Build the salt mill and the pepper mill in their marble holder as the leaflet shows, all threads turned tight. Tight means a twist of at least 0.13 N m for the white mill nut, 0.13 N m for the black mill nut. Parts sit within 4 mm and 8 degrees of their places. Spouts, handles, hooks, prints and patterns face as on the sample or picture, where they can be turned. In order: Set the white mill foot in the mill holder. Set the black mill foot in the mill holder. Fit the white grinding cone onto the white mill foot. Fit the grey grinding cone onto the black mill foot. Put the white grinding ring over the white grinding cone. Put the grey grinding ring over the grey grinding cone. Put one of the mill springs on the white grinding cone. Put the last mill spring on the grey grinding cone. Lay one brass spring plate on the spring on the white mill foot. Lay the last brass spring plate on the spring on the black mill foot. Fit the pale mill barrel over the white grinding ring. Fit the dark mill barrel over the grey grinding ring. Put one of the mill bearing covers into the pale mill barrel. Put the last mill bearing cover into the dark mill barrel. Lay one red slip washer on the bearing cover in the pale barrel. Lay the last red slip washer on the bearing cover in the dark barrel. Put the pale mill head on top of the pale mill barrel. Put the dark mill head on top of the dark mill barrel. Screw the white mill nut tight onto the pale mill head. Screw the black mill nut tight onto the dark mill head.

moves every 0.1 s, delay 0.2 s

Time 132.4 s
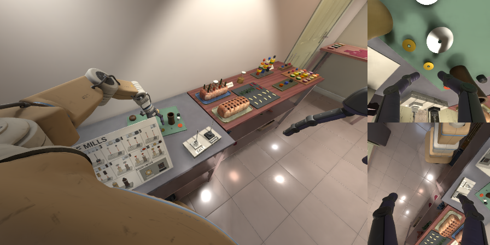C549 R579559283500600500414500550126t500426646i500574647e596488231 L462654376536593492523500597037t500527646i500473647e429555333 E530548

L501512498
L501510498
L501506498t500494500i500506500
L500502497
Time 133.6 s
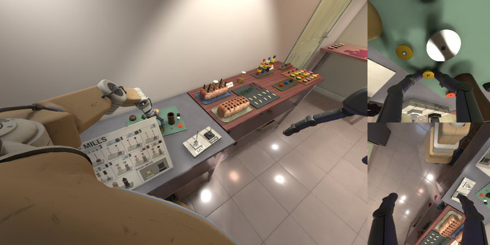C549 R579559283500600500414500550126t500426646i500574647e596488231 L462662376537592492523500597021t500519646i500481647e433563331 E530548

Lt500491497
hold
hold
hold
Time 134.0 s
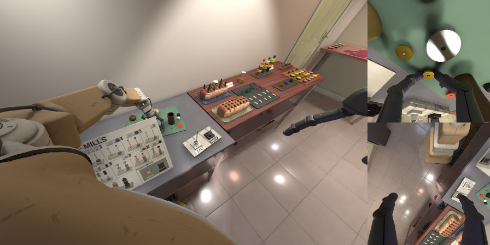C549 R579559283500600500414500550126t500426646i500574647e596488231 L462662376537592492523500597020t500518646i500482646e433563331 E530548

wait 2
L501491497
L500483497
L500473497500498501500
L500465497499495500500
L501456497499491500500
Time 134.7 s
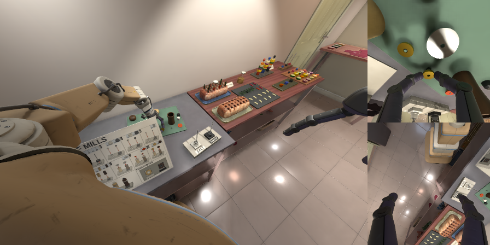C549 R579559283500600500414500550126t500426646i500574647e596488231 L462658376537593492522500597020t500518646i500482646e429556332 E530548

L501449496500488500500
L502446496500486500500
L503446496499485500500
L505446495499484501500
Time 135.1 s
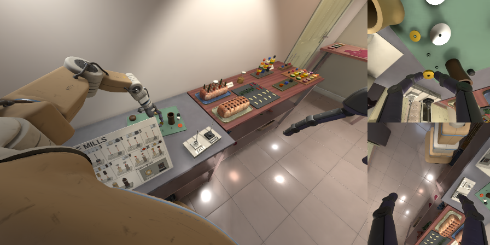C549 R579559283500600500414500550126t500426646i500574647e596488231 L462639375538593498508499600020t500518646i500482646e415540331 E530548

L506446494499484501500
L509447493499484500500
L513449492500483500500
L520453487500483500500
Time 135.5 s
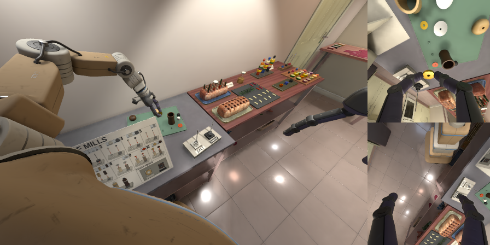C549 R579559283500600500414500550126t500426646i500574647e597488231 L464616374537593506484500599020t500518646i500482646e406530327 E530548

L528463482499484500500
L537484478499485500500
L542505475499485500500
L544516473500485500500
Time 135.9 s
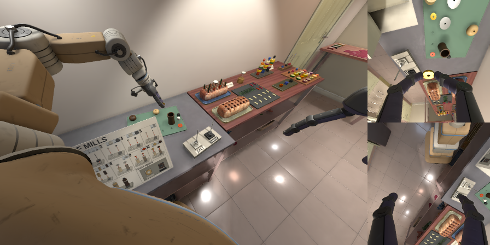C549 R579559283500600500414500550126t500426646i500574647e597488231 L474599369534593516460499592020t500518646i500482646e408525328 E530548

L543518474500487500500
L542519473500491500500e541503512
L543519473500495499500
L542519473
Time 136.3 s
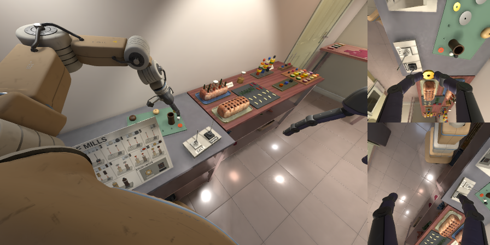C549 R579559283500600500414500550126t500426646i500574647e596488231 L492606359530593522442499582020t500518646i500482646e423526333 E530548

L540518475
L535517478
L527514483
L517511488
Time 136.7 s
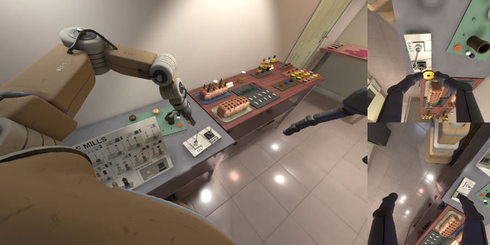C549 R579559283500600500414500550126t500426646i500574647e596487231 L510615348529593523440500580020t500518646i500482646e441530335 E530548

L508507493
L503503497
hold
hold
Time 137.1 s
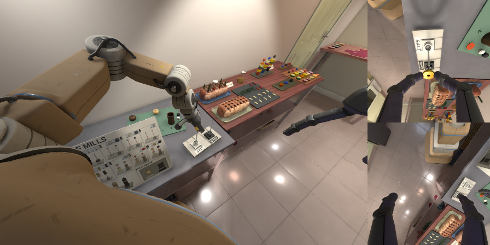C549 R579559283500600500414500550126t500426646i500574647e596487231 L516619344530593523440500580020t500518646i500482646e446533335 E530548

hold
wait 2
L499499500
hold
hold
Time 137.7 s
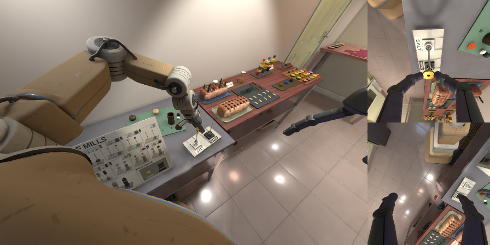C549 R579559283500600500414500550126t500426646i500574647e596488231 L516620344530593523440500580020t500518646i500482646e446533335 E530548

hold
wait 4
L499500499t500490496i500511497
L499502499
L499503499
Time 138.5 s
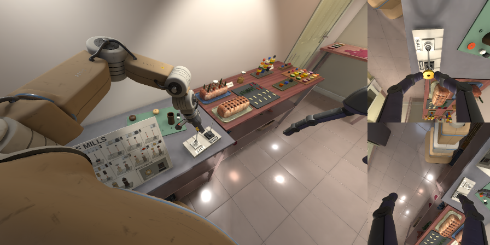C549 R579559283500600500414500550126t500426646i500574647e596488231 L516620345530593523440500580020t500518646i500482646e446533335 E530548

L500503499
L500503499t500492497i500513496
L500503499
L499503498
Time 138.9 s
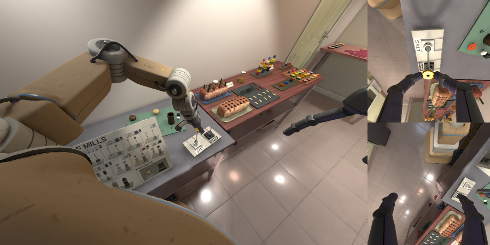C549 R579559283500600500414500550126t500426646i500574647e596488231 L516622345530593522440500580020t500517645i500481647e446535335 E530548

hold
L500500499
L500499499
hold
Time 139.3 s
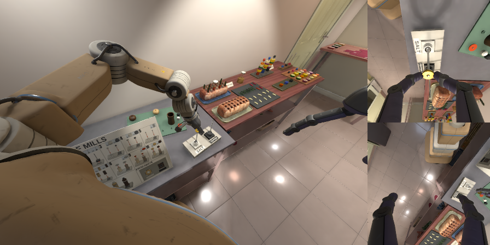C549 R579559283500600500414500550126t500426646i500574647e596488231 L516623345530593523440500580020t500517645i500481647e446536335 E530548

hold
L500502499
L500507499e504503500
L499513498
L500519498
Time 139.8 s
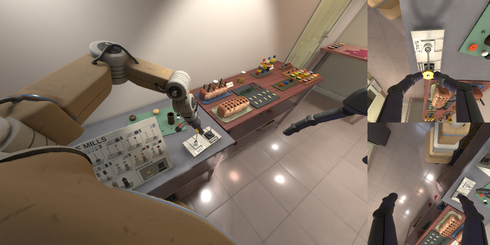C549 R579559283500600500414500550126t500426646i500574647e596488231 L516625345530593523440500580020t500517645i500481647e447536335 E530548

L499529498
L500535499
L500532499
L499524499
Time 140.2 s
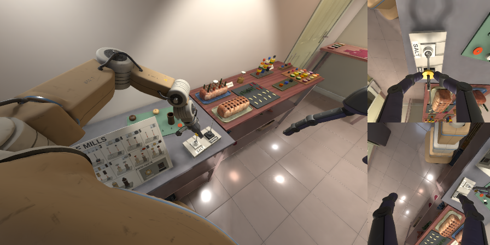C549 R579559283500600500414500550126t500426646i500574647e596488231 L516633345530593522440500580020t500517645i500481647e448541335 E530548

L499516498
L500510498
L500504498
L500502499
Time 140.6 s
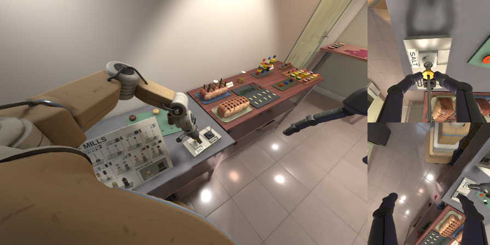C549 R579559283500600500414500550126t500426646i500574647e596487231 L516646345530593522440500580020t500517645i500481647e449550334 E530548

hold
hold
hold
Lt500496499i500507498
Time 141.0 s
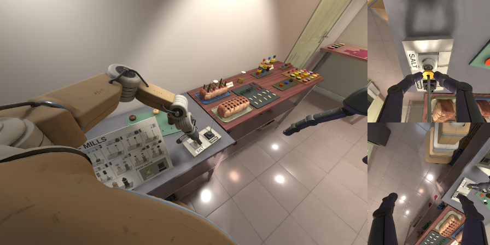C549 R579559283500600500414500550126t500426646i500574647e596488231 L516647345530593523440500580020t500517645i500481647e449551333 E530548

L499498499499500500500t500500499i500501500
Lt500502500i500498500
L500496499t500503500i500496500
L500491498t500504500i500496500
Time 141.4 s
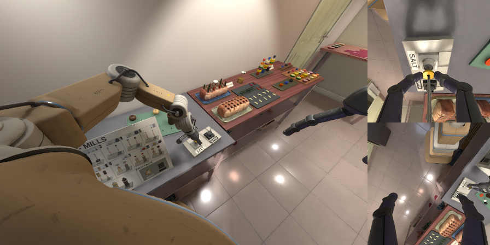C549 R579559283500600500414500550126t500426646i500574647e596488231 L516647345530593522440500580021t500519646i500481647e449551333 E530548

L498485497t500503500e499489502
L493477495t500502500e494484503
L489469493500501500500t500502500i500498499e487480504
L483459492500502500500e480474504
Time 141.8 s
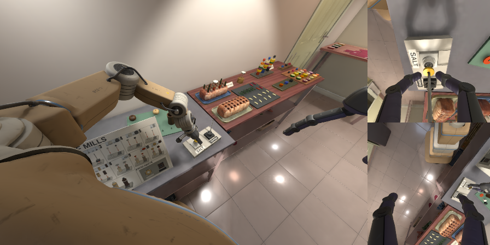C549 R579559283500600500414500550126t500426646i500574647e596487231 L515643344530593522440501580030t500523646i500477647e447546334 E530548

L478452492500502500500t500502501e475469503
L474451496500502500500i500499500e470468500
L472451502t500502500i500499500
L470455511500502501500
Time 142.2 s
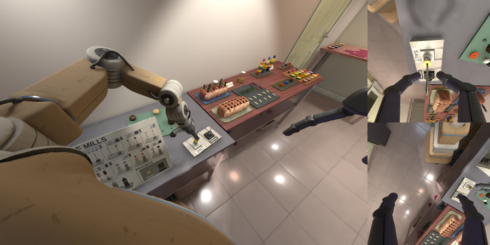C549 R579559283500600500414500550126t500426646i500574647e596488231 L507625342531593521442501582033t500525646i500475646e436534335 E530548

L468461520499502501500i500499501
L468469530499502500500t500501500i500499500
L467476536500502500500i500499500
L465479537500503501500
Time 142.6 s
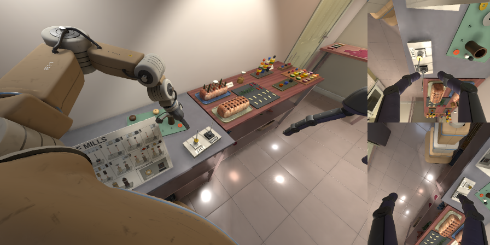C549 R579559283500600500414500550126t500426646i500574647e596488231 L494608348532593520444501583036t500527646i500474647e419526332 E530548

L462480533
L458480527501502500500e476496488
L454481520501502500500e474497486
L451483513500502501500e474499485
